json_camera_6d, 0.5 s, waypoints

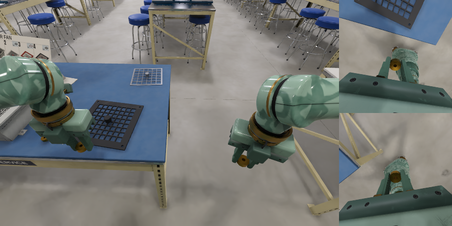R 192 123 388, 1 69 72, 91 29 -28, 27. L -239 90 409, 0 70 72, 100 1 0, 27. Base. Head 0 46. Camera 551, 0 -69 -72
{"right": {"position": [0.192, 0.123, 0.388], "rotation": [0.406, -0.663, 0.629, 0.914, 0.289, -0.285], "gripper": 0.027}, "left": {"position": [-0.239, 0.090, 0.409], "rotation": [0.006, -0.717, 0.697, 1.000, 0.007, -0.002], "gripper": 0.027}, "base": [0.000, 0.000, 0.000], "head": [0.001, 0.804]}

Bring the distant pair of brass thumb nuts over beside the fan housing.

{"right": {"position": [0.192, 0.123, 0.388], "rotation": [0.406, -0.664, 0.628, 0.914, 0.291, -0.284], "gripper": 0.000}, "left": {"position": [-0.238, 0.089, 0.408], "rotation": [0.006, -0.717, 0.697, 1.000, 0.007, -0.002], "gripper": 0.000}, "base": [0.005, 0.030, 0.000], "head": [0.000, 0.804]}
